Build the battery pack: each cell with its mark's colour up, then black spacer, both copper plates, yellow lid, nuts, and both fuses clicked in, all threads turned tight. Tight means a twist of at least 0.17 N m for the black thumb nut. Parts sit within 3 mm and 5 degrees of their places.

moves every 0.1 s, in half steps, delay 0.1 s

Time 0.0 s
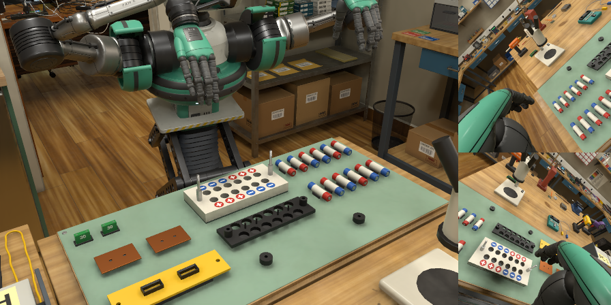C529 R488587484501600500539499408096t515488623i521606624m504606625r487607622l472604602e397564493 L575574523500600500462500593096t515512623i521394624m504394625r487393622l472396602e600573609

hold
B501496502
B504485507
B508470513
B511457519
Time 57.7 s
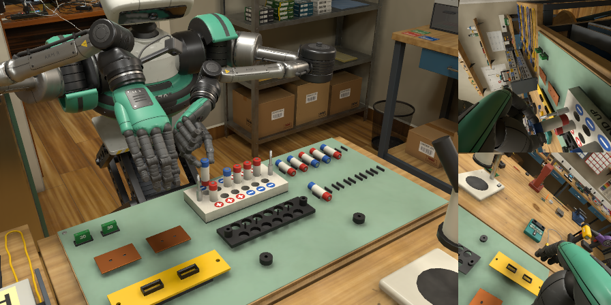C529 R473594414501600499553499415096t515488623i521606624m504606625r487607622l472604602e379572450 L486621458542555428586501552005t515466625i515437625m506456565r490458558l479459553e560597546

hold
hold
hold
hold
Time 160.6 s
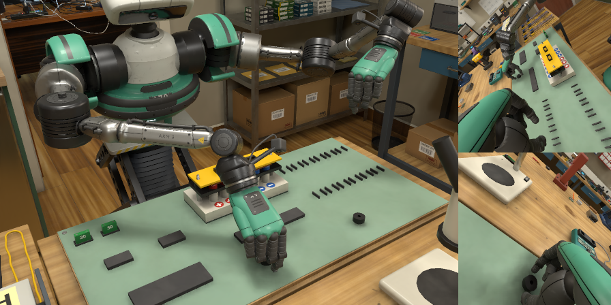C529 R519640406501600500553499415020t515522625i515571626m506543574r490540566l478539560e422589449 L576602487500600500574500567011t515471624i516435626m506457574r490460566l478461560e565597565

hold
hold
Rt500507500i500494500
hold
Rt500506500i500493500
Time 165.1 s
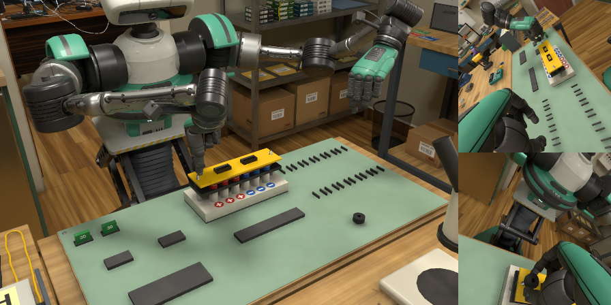C529 R485617449501600500471500596008t516531624i515564625m506545563r490543556l478542551e418581449 L575602487500600500574500567011t515471624i516435626m506457574r490460566l478461560e565597565

hold
hold
R501504498502500501500
R503508499504500502500
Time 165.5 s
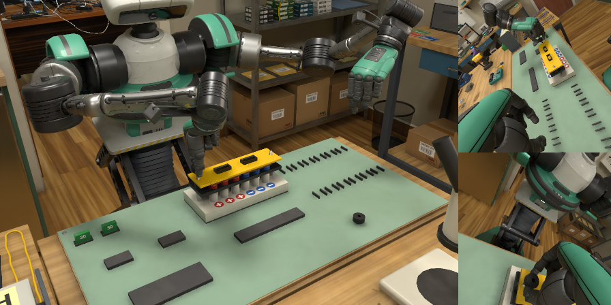C529 R485617449501600500471500596008t516531624i515564625m506545563r490543556l478542551e418581449 L576602487500600500574500567011t515471624i516435626m506457574r490460566l478461560e565597565

R503510499
R500508500
R500508500
R499508502
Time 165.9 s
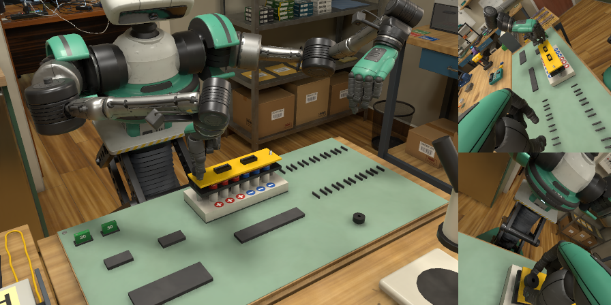C529 R486619449500600501471499596008t516531624i515564625m506545563r490543556l478542551e419582449 L576602487500600500574500567011t515471624i516435626m506457574r490460566l478461560e565597565

hold
Rt500513496
hold
hold
R500500500500520500500
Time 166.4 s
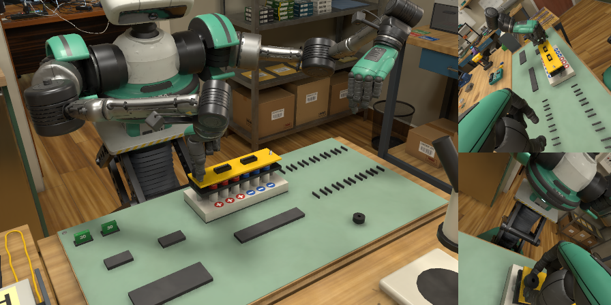C529 R486620449500600501471499596009t515531624i515564625m506545563r490543556l478542551e419582449 L576602487500600500574500567011t515471624i516435626m506457574r490460566l478461560e565597565

R500500500500542500500
R498500499500570500500e436502486
R498500499500592500500
R498500499501604498500e394498489
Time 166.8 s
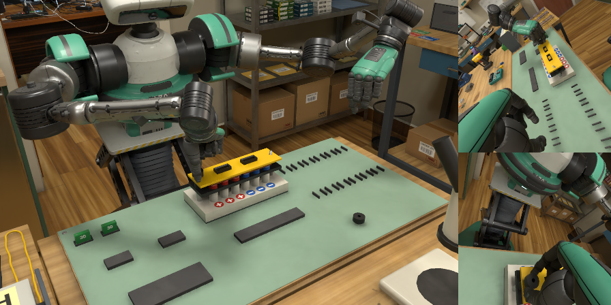C529 R486620449500600501518499598009t514531624i515564625m506545563r490543556l478542551e406583446 L576602487500600500574500567011t515471624i516435626m506457574r490460566l478461560e565597565

R500500500501606498500
R500500500501606498500e396488506
R500500500500606500500
R500500500500606500500
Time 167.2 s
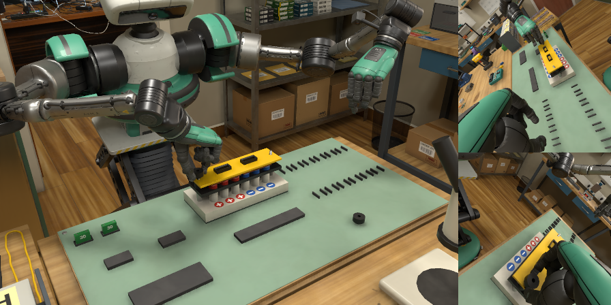C529 R485620449501600501581499558009t514531624i515564625m506545563r490543556l478542551e386580447 L575602487500600500574500567011t515471624i516435626m506457574r490460566l478461560e565597565

R500500500501606498500e434466521
R500500500499600497500 L500500500
R500500500501596498500t503513497i502488497
R500500500501594498500
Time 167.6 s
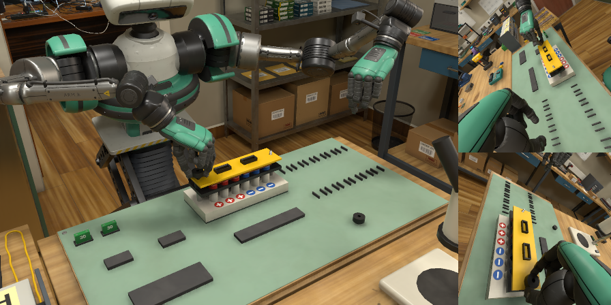C529 R485620449502600500599498490009t514531624i515564625m506545563r490543556l478542551e375573451 L575602487500600500574500567011t515471624i516435626m506457574r490460566l478461560e565597565

R500500500500596500500
R500500500500598500500e541456503
R502500501500604500500
R502500501500606500500t503513496e586450503
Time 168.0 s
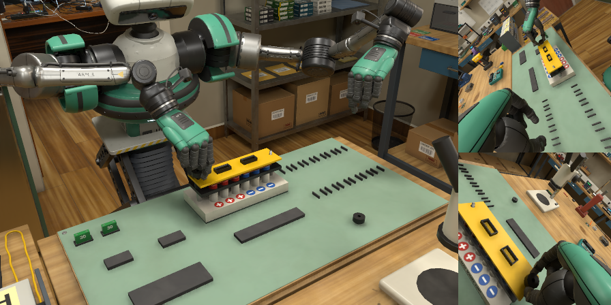C529 R485620449503600499569498428008t514531624i516564626m506545563r490543556l478542551e382565451 L575602487500600500574500567011t515471624i516435626m506457574r490460566l478461560e565597565

R502502501499608502500
R500500500499608502500
R502500501501608503500e611474515
R502502501501606503500
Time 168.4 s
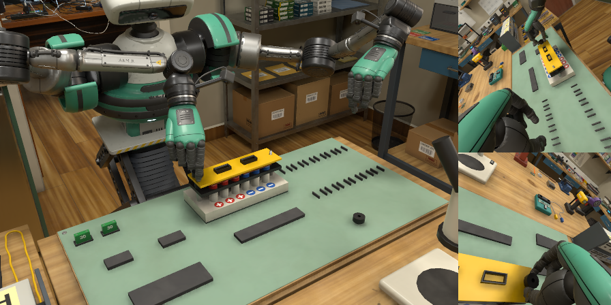C529 R485620449502600498499498400009t515531624i516564626m506545563r490543556l478542551e403557453 L576602487500600500574500567011t515471624i516435626m506457574r490460566l478461560e565597565

R502502501501606503500e600468537
R501502503501608503500e594446558
R500500500501608503500e586466552
R502500501502608501500t504514496i501489497
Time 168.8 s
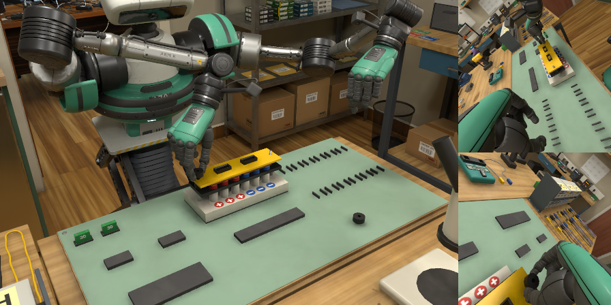C529 R485620449500600498429498429009t514531624i516563626m506545563r490543556l478542551e422550462 L576602488500600500574500567011t515471624i516435626m506457574r490460566l478461560e565597565

R500502500502606501500e557520515
R500500500502582501500e544506520
R502500501500542500500
hold
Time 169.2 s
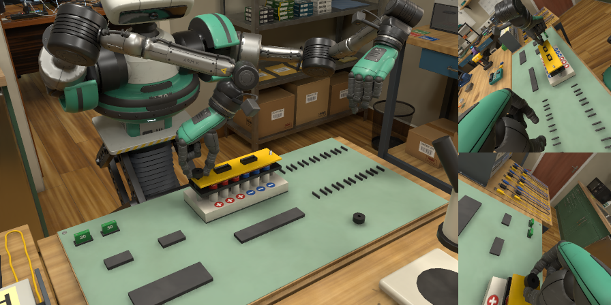C529 R486620449499600498402498479009t515531624i515564626m506545563r490543556l478542551e431552465 L576602487500600500574500567011t515471624i516435626m506457574r490460566l478461560e565597565

hold
hold
R498498499503498499500t502507498i501494498
R496496498502496496500t499500500i500499500
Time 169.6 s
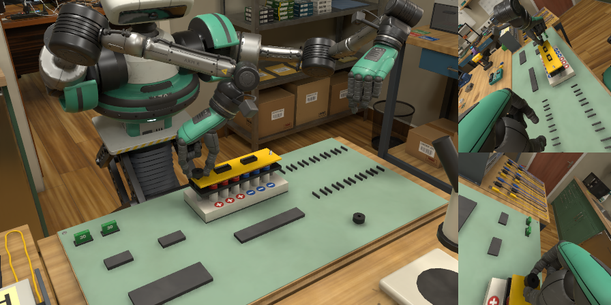C529 R485620449499600499402499479009t515531624i515564626m506545563r490543556l478542551e431552465 L576602487500600500574500567011t515471624i516435626m506457574r490460566l478461560e565597565

R496496498501492498500t500499500i500501500
R498498499501482498500t500499500i500502500
R500498500500448500500t501499500i500502500
R500498500500414500500t500498500i500503500e462474499
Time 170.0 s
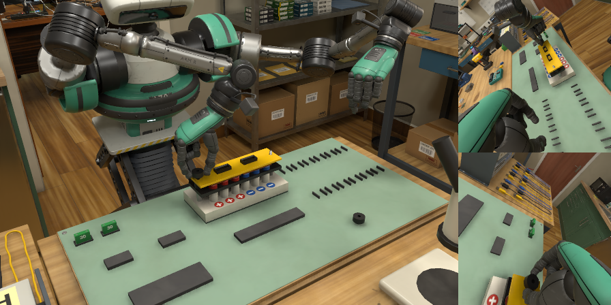C529 R485620449501600500408500461013t515528625i515566626m506545563r490543556l478542551e428551464 L576602487500600500574500567011t515471624i516435626m506457574r490460566l478461560e565597565

R499498502500398500500t500495500i500504500m500498503r500498504l501498502
R499498502501394498500t499495500m500500506r500499503l500499503e433474491
R498498499501394498500t500497500m500500506r500498507l501498506
R500498500500394500500m500500506r500500504l500500504
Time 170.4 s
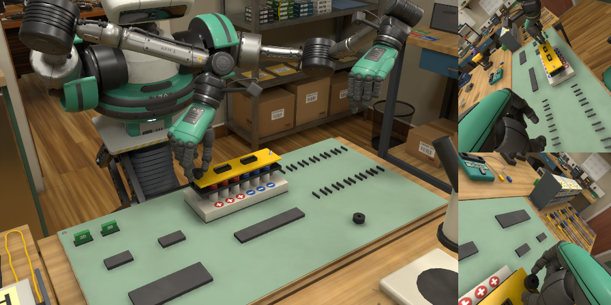C529 R485619449501600500461501408019t515523625i515570626m506544568r490542560l478540554e414546463 L575602487500600500574500567011t515471624i516435626m506457574r490460566l478461560e565597565

R499500502500396500500t500501500m500499505r500500504l500500502e409502481
R499500502500396500500r500500502l500500502
R499498502501394498500m500500502r500500502
R500498500501394498500m500500502e399542479
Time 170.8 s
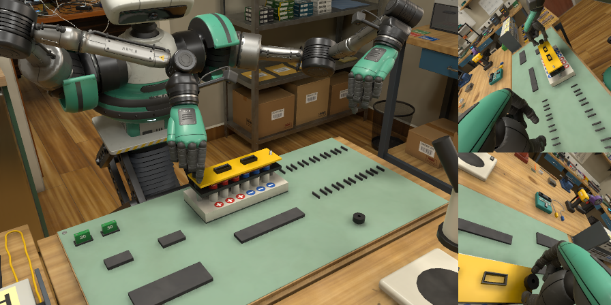C529 R486619450500600500536500407018t515524625i515570626m507543573r490541564l478540558e394549458 L576602487500600500574500567011t515471624i516435626m506457574r490460566l478461560e565597565

R498500499501396498500r500499501l501500501
R498500499501396498500r500499501e424552487
R500500500501400498500
R501500498501406498500l500499501
